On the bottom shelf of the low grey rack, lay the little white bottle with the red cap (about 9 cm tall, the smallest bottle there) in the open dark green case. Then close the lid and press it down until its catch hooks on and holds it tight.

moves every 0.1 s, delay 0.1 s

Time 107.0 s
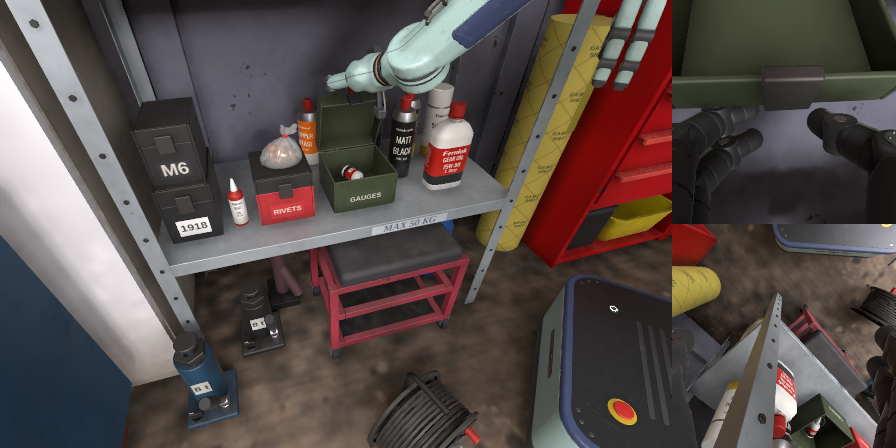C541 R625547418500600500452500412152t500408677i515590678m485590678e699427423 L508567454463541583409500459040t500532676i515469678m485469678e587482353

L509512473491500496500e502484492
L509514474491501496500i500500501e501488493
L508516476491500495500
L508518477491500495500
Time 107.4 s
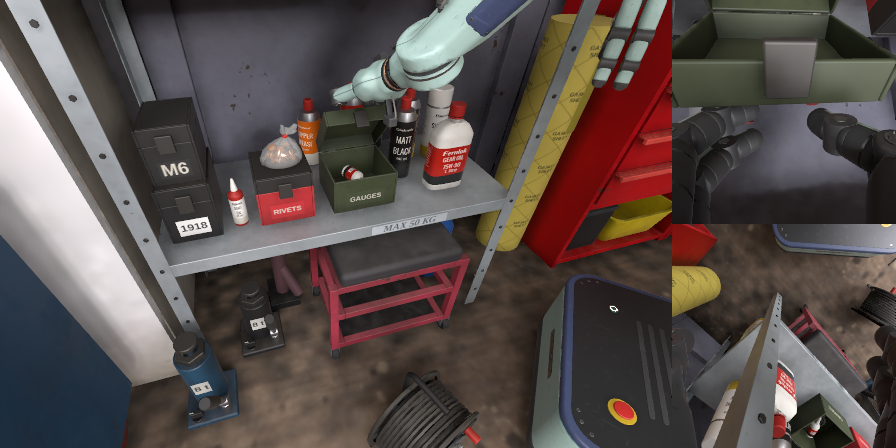C541 R625547418500600500452500412152t500408677i515590678m485590678e699427423 L511572442466553577409500459040t500532676i515469678m485469678e588475349

L507520479491500495500
L506520481491500495500
L506520484491500496500i500500499
L505519487491500496500
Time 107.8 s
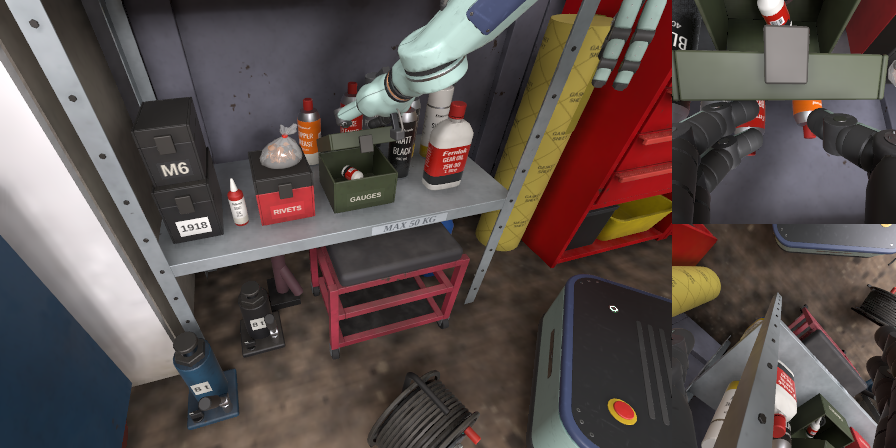C541 R625547418500600500452500412152t500408677i515590678m485590678e699427423 L514581433469565570409500459040t500532676i515469679m485469678e587473347

L503517491492500496500
L502514494494500497500
L502512495495500498500
L502511496496500498500
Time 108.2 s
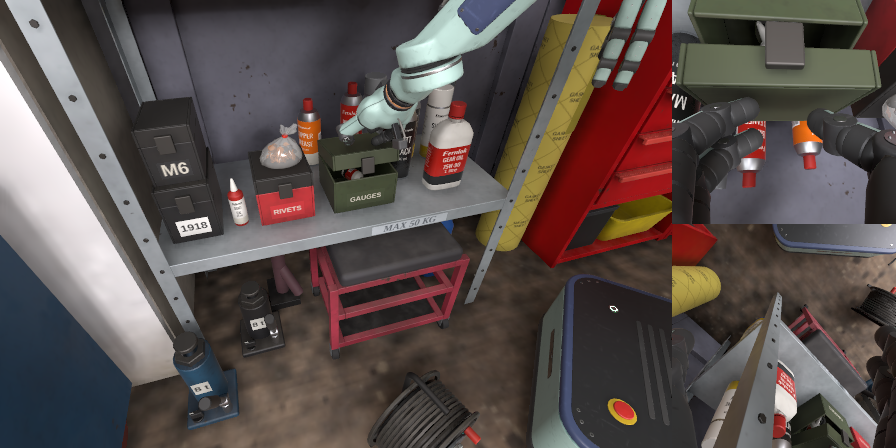C541 R625547418500600500452500412152t500408677i515590678m485590678e699427423 L515588428472573562409500459040t500532676i515469678m485469678e587475348

L501510496496500498500
L501509497496500498500
L501508498
L501508499498500499500
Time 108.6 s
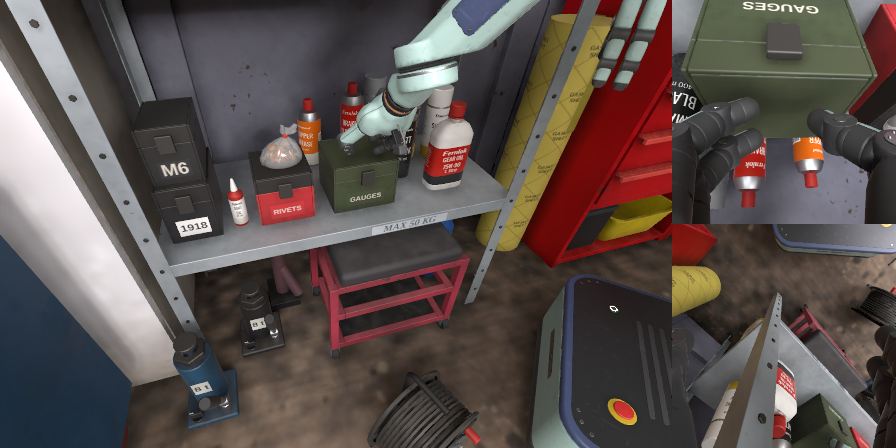C541 R625547418500600500452500412152t500408677i515590678m485590678e699427423 L516593427474578558409500459040t500532676i515469678m485469678e588478351

L500508499
L500511499i500500501
hold
hold
